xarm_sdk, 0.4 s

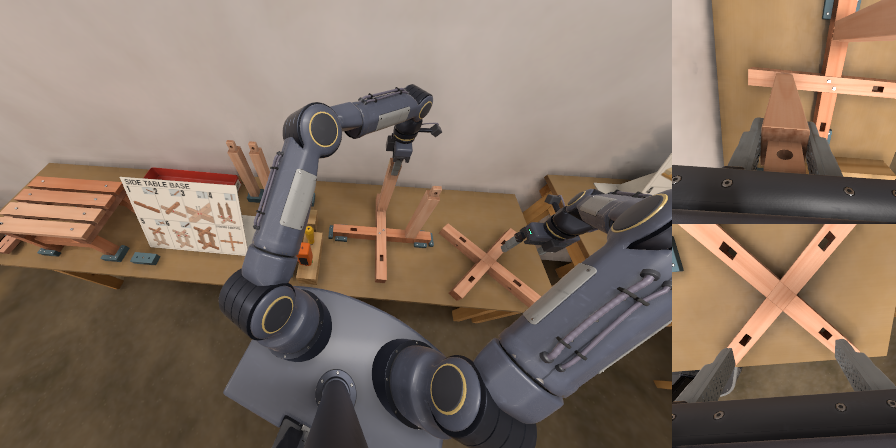R 533 -396 214, 0 0 -100, 32 -95 0, 100. L 627 64 298, 0 0 -100, -95 -31 0, 38. Base. Camera 37 26 856, 47 20 -86, 40 -92 0
right.set_servo_cartesian([532.7, -396.0, 214.3, 179.9, 0.2, 18.4])
right.set_gripper_position(773)
left.set_servo_cartesian([626.6, 63.8, 298.1, -179.9, 0.1, -72.2])
left.set_gripper_position(292)
base.move(0.0, 0.0, 0.0)

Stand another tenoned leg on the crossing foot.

right.set_servo_cartesian([532.7, -396.1, 214.3, 179.8, 0.2, 18.4])
left.set_servo_cartesian([626.9, 64.1, 288.8, -179.9, 0.1, -72.2])
left.set_gripper_position(0)
base.move(0.0, 0.1, 0.0)
